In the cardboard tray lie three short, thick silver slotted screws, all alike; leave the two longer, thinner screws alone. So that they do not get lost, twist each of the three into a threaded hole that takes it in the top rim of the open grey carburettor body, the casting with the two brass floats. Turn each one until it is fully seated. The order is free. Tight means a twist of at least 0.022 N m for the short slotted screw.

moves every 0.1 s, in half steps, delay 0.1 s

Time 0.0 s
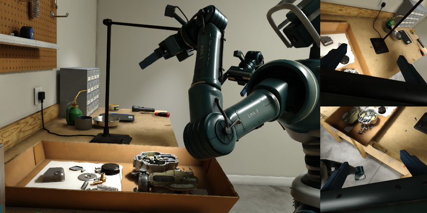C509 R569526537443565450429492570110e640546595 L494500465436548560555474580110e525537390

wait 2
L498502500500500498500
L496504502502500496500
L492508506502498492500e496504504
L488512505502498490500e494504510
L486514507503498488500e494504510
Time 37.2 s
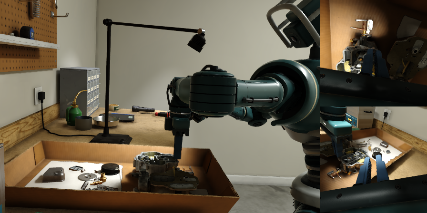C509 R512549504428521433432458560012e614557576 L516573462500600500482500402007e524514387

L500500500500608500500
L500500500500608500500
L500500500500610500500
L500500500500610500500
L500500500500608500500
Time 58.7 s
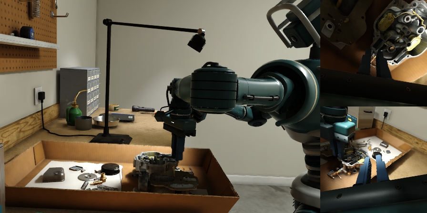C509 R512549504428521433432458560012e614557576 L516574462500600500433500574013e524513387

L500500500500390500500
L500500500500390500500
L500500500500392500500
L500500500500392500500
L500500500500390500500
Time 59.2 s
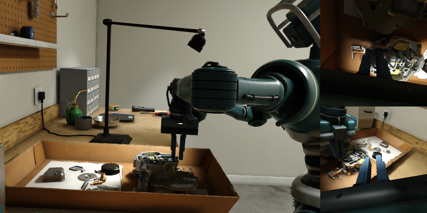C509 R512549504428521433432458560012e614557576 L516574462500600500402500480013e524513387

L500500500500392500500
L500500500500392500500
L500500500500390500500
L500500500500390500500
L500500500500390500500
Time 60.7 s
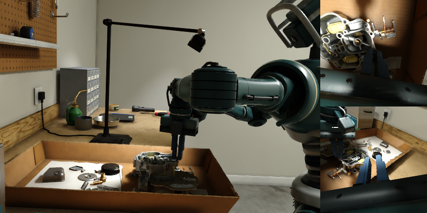C509 R512549504428521433432458560012e614557576 L516574462500600500588500452007e524513387

L500500500500610500500
L500500500500608500500
L500500500500608500500
L500500500500610500500
L502500500498610500500
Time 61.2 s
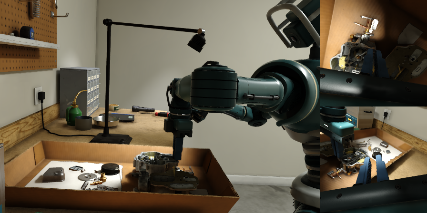C509 R512549504428521433432458560012e614557576 L516574462500600500503500400006e524512387

L502500500498608500500e496512500
L500500500500608500500
L500500498500608500500
L500500498500610500500
L500500500500610500500
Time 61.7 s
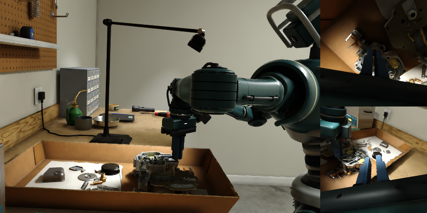C509 R512549504428521433432458560012e614557576 L516574462500600500415500447006e524513387

L500500500498608500500
L500500500498608500500
L500500500500610500500
L500500500500608500500
L500500500500608500500
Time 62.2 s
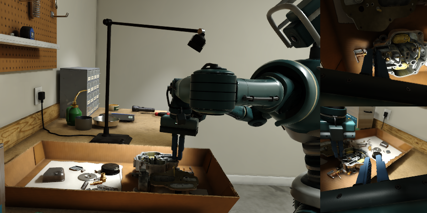C509 R512549504428521433432458560012e614557576 L516574462500600500411500546006e524513388

L498500500500610500500
L498500500500610500500
L498500500500608500500
L498500500500608500500
L498500500502610500500
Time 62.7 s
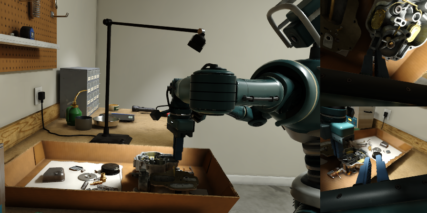C509 R512549504428521433432458560012e614557576 L516574462501600499495501600006e524514388

L498500502502610502500
L498500502500608502500
L500500502500608500500
L500500500500608500500
L500500500500602500500
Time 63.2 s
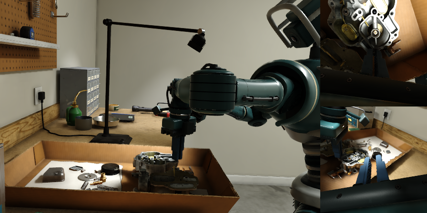C509 R512549504428521433432458560012e614557576 L516574462500600500584500555006e524513388

L500500500500564500500
hold
hold
L500500500500500500500
hold
L500500500500492500506
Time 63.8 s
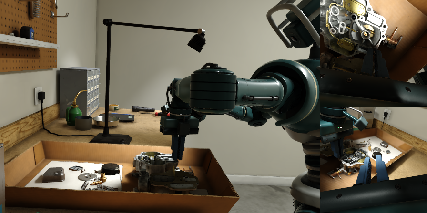C509 R512549504428521433432458560012e614557576 L516574462500600500596500529006e524513387

L500500500500454500500
L500500500500412500500
L500500500500394500500
L500500500500392500500
L500500500500392500500
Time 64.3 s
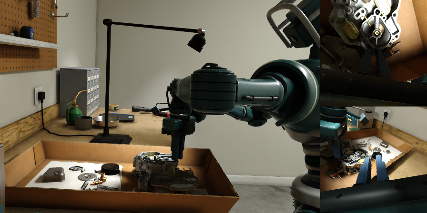C509 R512549504428521433432458560012e614557576 L516574462500600500549500587012e524513388

L500500500500390500500
L500500500500390500500
L500500500500392500500
L500500500500392500500
L500500500500390500500
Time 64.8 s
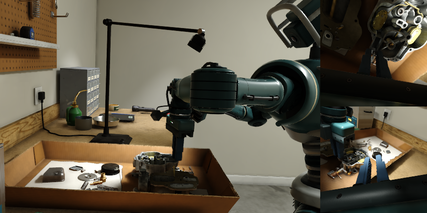C509 R512549504428521433432458560012e614557576 L516574462500600500450500587012e524513387

L500500500500390500500
L500500500500392500500
L500500500500392500500
L500500500500392500500
L500500500500390500500
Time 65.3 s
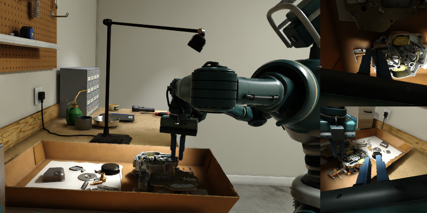C509 R512549504428521433432458560012e614557576 L516574462500600500400500501012e524512387

L500500500500390500500
L500500500500392500500
L500500500500392500500
L500500500500390500500
L502500500500390500500
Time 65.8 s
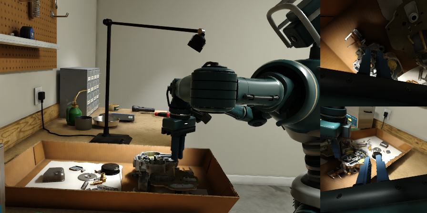C509 R512549504428521433432458560012e614557576 L516574462500600500449500414012e524513387

L500500500500390500500
L500500502500392500500
L500500502500392500500
L500500500500392500500
L500500498502390500500
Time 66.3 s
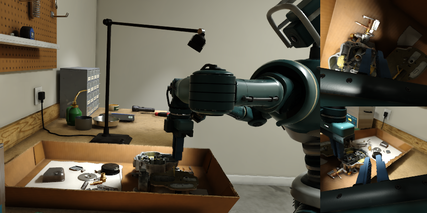C509 R512549504428521433432458560012e614557576 L516574462500600499548500412012e524514388

L500500498502390500497
L500500500500392500500
L500500500500406500497
L500500500500482500497
L500500500500566500500
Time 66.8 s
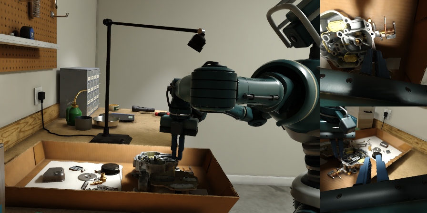C509 R512549504428521433432458560012e614557576 L516574462500600500595500469007e524512387

L500500500500604500500e496512500
L502500500500610500500
L502500500500608500500
L502500500498608500500
L502500500498610500500
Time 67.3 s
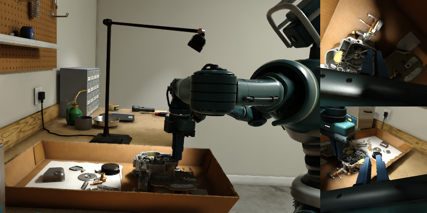C509 R512549504428521433432458560012e614557576 L516574462499600500523500403007e524514387

L500500500500610498500
L500500498500608498500
L500500498500608500500
L500500500500610500500
L500500500500610500500
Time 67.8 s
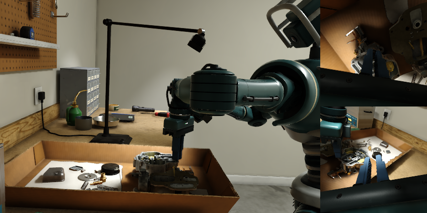C509 R512549504428521433432458560012e614557576 L516574462500600500428500431007e524514387

L500502500500608500500
L500502500500608500500
L500500500500608500500
L500500500500608500500
L500500500500610500500
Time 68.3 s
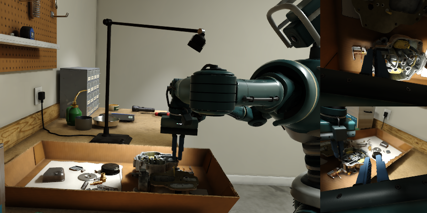C509 R512549504428521433432458560012e614557576 L516574462500600500404500527007e524514387

L500500500500610500500
L500502500500608500500
L500502500500608500500
L500502500500610500500
L500502500500610500500
